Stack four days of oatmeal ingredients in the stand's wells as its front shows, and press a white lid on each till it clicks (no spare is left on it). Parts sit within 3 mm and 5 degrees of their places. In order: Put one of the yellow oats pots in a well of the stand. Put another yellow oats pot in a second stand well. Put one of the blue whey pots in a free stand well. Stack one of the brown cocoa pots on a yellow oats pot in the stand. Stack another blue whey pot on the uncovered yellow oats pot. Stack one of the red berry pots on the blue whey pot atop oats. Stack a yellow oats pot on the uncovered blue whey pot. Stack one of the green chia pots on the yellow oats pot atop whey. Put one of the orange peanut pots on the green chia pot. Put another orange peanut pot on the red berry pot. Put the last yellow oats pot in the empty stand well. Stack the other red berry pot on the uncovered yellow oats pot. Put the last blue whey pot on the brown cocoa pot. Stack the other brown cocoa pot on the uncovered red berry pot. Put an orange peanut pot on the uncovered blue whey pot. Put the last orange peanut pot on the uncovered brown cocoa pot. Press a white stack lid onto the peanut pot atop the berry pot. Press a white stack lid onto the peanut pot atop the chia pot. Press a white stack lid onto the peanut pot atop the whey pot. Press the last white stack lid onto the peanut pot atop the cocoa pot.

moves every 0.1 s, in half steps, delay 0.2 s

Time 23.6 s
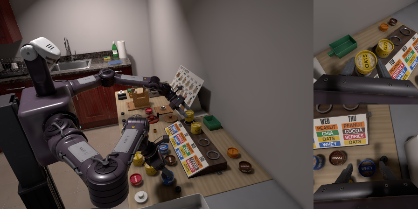C527 R503668414549586513524500403071e465594334 L540657514566564460448500415054e417595533

hold
hold
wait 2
L495498503
R497498503
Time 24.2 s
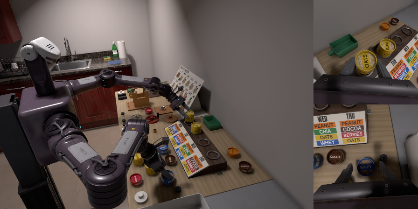C527 R502669414549586512524500403071e465595333 L540658514566564460448500414054e418596532

hold
hold
hold
R499508502 L493504499
R500520500 L491512498
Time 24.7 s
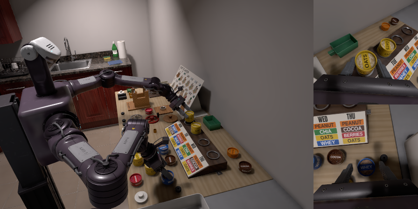C527 R502669414549586512524500403071e465594333 L540658515566564460448500414054e418596532

R498530499 L493516499
R497534500 L496516499
R497528500e510496506 L497512500
R497518500e509496505 L497506500
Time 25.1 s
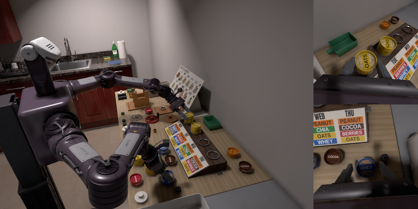C527 R503675414549586512524500403071e465596334 L540661514566564460448500414054e418598533

L494502500
hold
R497498500
R497498500500500500480 L496498499500500500517
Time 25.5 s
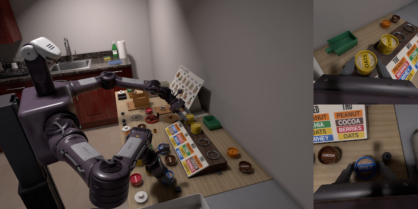C527 R503678414549586512524500403071e466595334 L540663514566564460448500414054e418599532

hold
hold
hold
hold
L496498502
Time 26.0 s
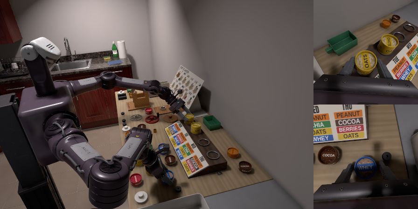C527 R503678414549587512524500403064e466596334 L540663514566564460448500414071e418599532

L496496502
R499490502 L496488502
R499480502500500500495 L494476500
R500468506 L492460501
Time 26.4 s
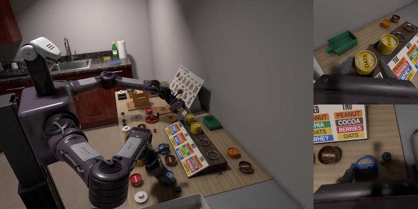C527 R503678414549587512524500403055e466596334 L540662514566564460448500414071e418599532

R506458511500498500500 L486450501500498500500
R521456524500496500500 L470458503502496501500
R535460539500494500500 L454474504502496501500
R547464552498492499500 L437490505502494504500
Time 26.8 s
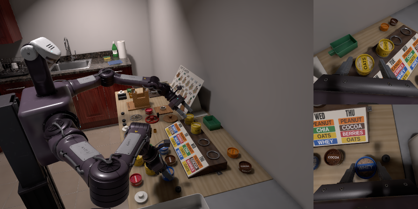C527 R504672415548587513525500403055e466594334 L539655514566564461449500414071e416594535

R555470559498492499500 L422502506502494504500e445478545
R556474560500492500500 L411506507502492504500e435482547
R555474562501492498500 L401512506503490505500
R556474563501490498500e531478559 L400514505503492505500
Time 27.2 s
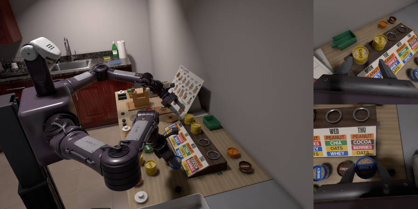C527 R515665426548587514530499405055e474590343 L526652516566566465453500412071e404588545

R555480562500490500500 L398516506502492507500
R558482562501490498500 L400520508502492507500
R558484562501490498500 L401524506502492507500
R559486563501492498500 L403528505502490507500
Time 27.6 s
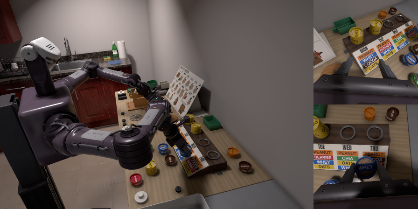C527 R529660441546587518537500407055e482585359 L501656518566570472461500408071e382587557

R558490562500492500500 L403530505502490507500e434504514
R556492560500490500500 L404530506502492507500
R552496556501490498500 L410532506500492506500
R540506543500494497500 L425534503500494506500
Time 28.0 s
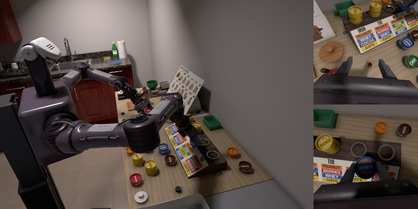C527 R543657455544587522544500410055e486584373 L480662519564574478468500405071e366589561

R530514529500496497500 L445534502502496504500
R520518517 L465530501
R509514508 L482520500502498501500
R503506500 L491508498
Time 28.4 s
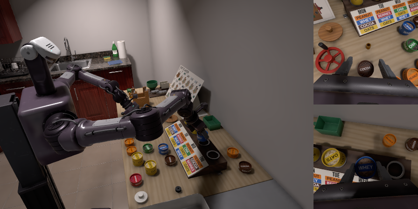C527 R551659464544587523548499412055e487585382 L466669521563576482472500404071e357592561

hold
hold
hold
hold
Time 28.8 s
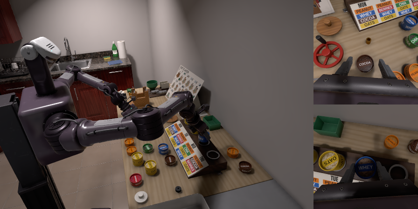C527 R553661465544586524548499412055e488586383 L464672521562576483472500404071e355593561

R498498499502498501500
L501500498
R497500497500500500500
hold
L498498499
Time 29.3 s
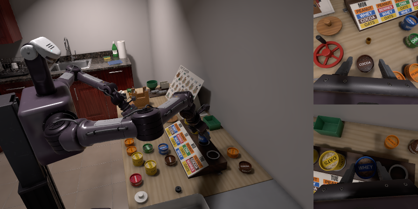C527 R553661465544587525549500413055e488587383 L464672521562576482472500404071e355593561

hold
hold
R497504497 L498508499499500502500
R497510497 L498518499
R500516497 L498526499
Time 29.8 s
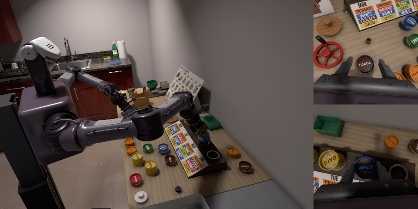C527 R553661465544587524549500413055e488587383 L464672521562576482472500404071e356593561

R500516497 L498528499
R497512497 L498524499
R497506497 L498514499
L497506497
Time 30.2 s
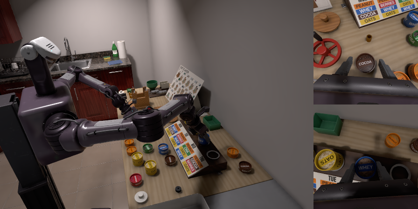C527 R553665465544587524549500413055e488588383 L464678521561577482472500404071e357594561

L498500499
hold
R498500499500500500516 L498498499500500500480
hold
hold
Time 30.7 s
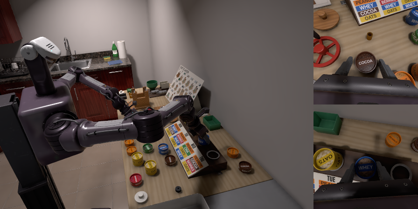C527 R553666465544587524549500413055e488589383 L464680521562577482472500404071e358595561

hold
hold
hold
hold
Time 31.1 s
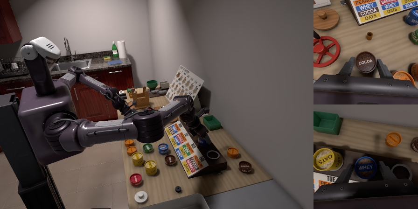C527 R553666465544587524549500413071e488589383 L464680521562577482472500404055e358595561

hold
R498496499 L498496499500500500495
R497490497 L498486499
R497480497 L501474498
R496468499 L513458498e511480499
R491458498e497478503 L530444497500498500500e530474497
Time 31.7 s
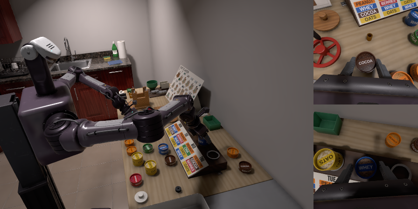C527 R553665465544587524549500413071e488588383 L464678521562577482472499404055e357595561

R481456497500498500500 L558442495500496500500e556474496
R467464498500496500500 L582448492500496500500e582476492
R449482498500492500500 L596454491501496498500e594472484
R433496497500490500500 L599456491501494498500e594476478
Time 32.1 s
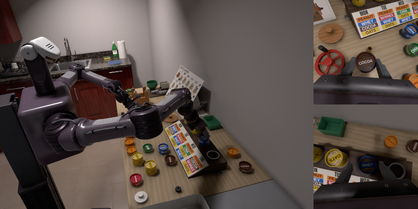C527 R550656465544587525550500413071e487584382 L474666520562577483474499403055e363590561

R420504497500490500500 L597458492500494500500
R413508498502488501500 L596460491500496500500
R411514499500488500500 L597462492501494498500
R411516499500488500500 L600464492501494498500
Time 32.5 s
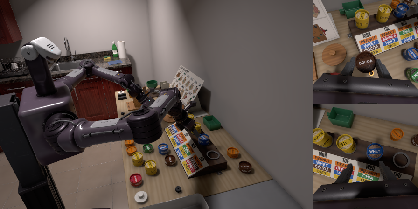C527 R532656465541586529557500418071e486583373 L499657518562577485478499402055e387584554

R413520498500488500500 L600464492500496500500
R413524498499488502500 L597464492500496500500
R418524500499490502500e502506501 L593474491501494498500
R425524501500490500500e502504504 L585486495501494498500
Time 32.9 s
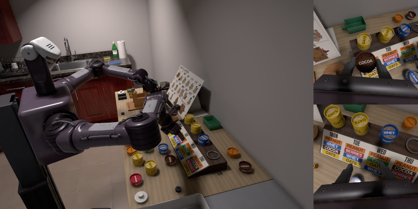C527 R513661465539586532564500423071e485585370 L522649516562577487482499402055e406582543

R441528501500492500500e502506504 L566500497501496498500
R456530499500494500500 L548512500
R472522502 L530518500501498498500
R483514501 L514516499
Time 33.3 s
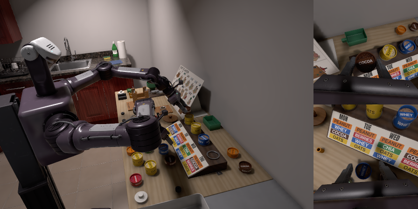C527 R501666464537586534568500427071e485586370 L537648514563577490484499401055e417584532

L503508503
hold
R497498500 L494500500
hold
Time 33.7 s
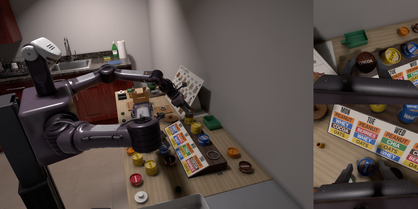C527 R498669465537586535569500428071e486587371 L541651515563577490485500401055e421587527

hold
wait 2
L493498502
hold
hold
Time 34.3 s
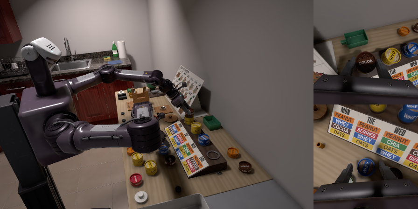C527 R498669465537586535569500428071e486587371 L541651515563577490485500401055e421587527

hold
R499510502500498500500 L496504499498500499500
R500522503 L494512498
R499532502 L496516499
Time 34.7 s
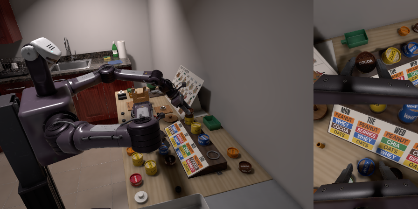C527 R498669465537586535569500428071e486587371 L540651515563577490485500401055e421587527

R497534500 L496516502
R497528500502500501500 L496512502
R497518500 L496506499
hold
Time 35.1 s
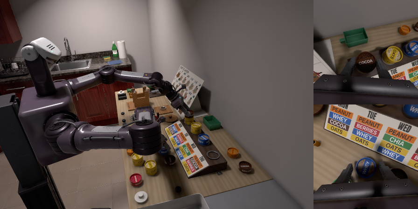C527 R499676465536586535570500428071e486591371 L540655515564577490485499401055e421589528

R497500500
L496498502
R497500500498500499480 L496498502500500500516
hold
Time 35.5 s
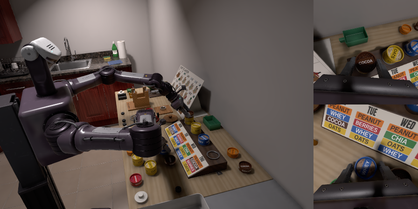C527 R499679465536587535570501428071e486592371 L540656514564576490485500401055e421589528

R497498500500500500500
hold
hold
hold
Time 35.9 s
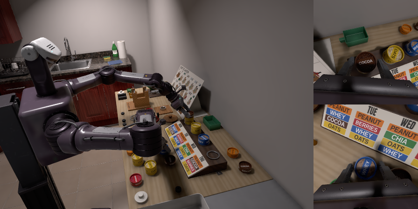C527 R499679465536587535570500428070e487592371 L540656515564577490485500401070e421589528

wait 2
R497496500500500500495 L497494500
R497490500 L496484499
R500480500 L492468503
R500470500 L486452509
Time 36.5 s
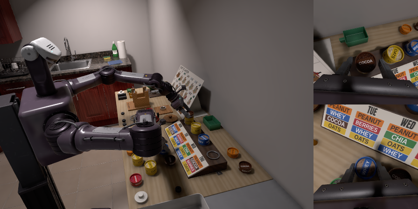C527 R499678465536587535570500428055e487592371 L540656515564577490485500401071e421589527

R506460505 L474452520500498500500
R515456510 L457466534500496500500e467474535
R527454518 L440482553
R538456526 L428490564500496500500
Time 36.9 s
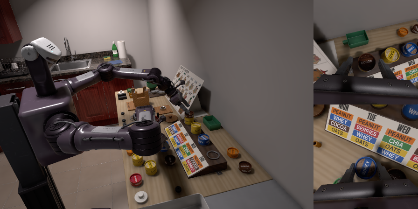C527 R500673465536587535570501428055e486590371 L538647517564576490486500401071e418584530

R549458530 L421496569500496500500
R551456529 L421498569498496499500
R553458528e502482531 L419502567500496500500
R551460529e501480533 L422502567500496500500
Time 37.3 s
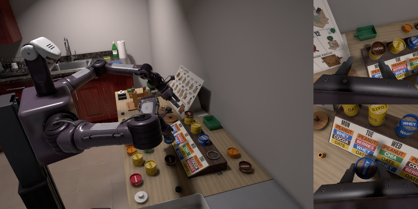C527 R510662471535587535570500428055e486585375 L521644532564576493489500401071e399581547

R551460529 L422504567500496500500
R553460528 L422510567499496502500
R554460529 L422512567499496502500
R554464529 L423516566500496500500e436508518
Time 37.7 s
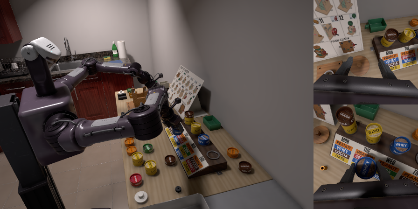C527 R520655477535587535570500428055e486582380 L506645546565576495492500400071e386582554

R556472530 L423518566
R557480529 L425518564500496500500
R551490527 L427522561
R542498521 L433526558502496501500
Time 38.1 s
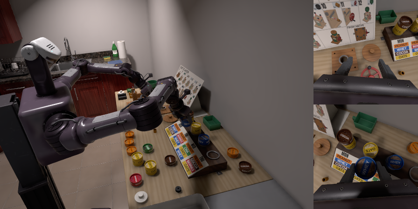C527 R533647484535587535570500428055e486579389 L489649561565576496495500400071e369584559

R534508516 L445536547
R526514513 L465552528500498500500
R519516506 L481564513
R511514502 L493564502
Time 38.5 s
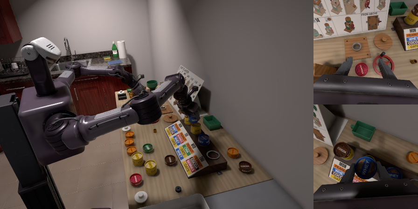C527 R544647490535587535570500428055e486581399 L474657575565576499498500400071e356590561

R506508500 L497554497e517510502
L498536496
L500516497
hold
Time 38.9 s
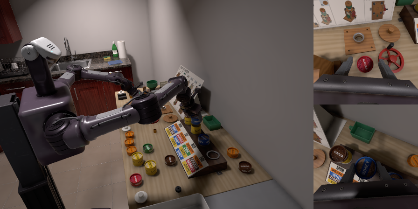C527 R547650491536587535570500428055e486582401 L473670576565576498498499400071e357592561

L500500497
hold
hold
hold
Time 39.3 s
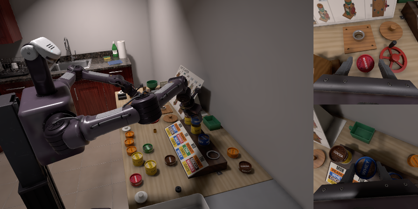C527 R547650491536587535570500428055e486582401 L473672576565576499498500400071e358593561

hold
R498498493 L500494494
R497498492
R498498493 L501496496
hold
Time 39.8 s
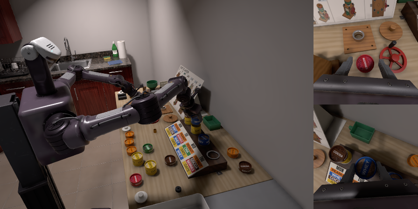C527 R546650491536587535570500428055e486582400 L473672576565576499498500400071e358593561

hold
R497506497 L498508499
R497512497 L497518500502500501500
R497516497 L497526500
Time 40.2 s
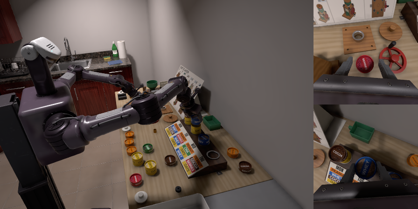C527 R546651490536587535570500428055e486582400 L473673576565576499498500400071e358593561

R500518497 L500528497
R500514497 L500524497
R497508497 L500514497
hold
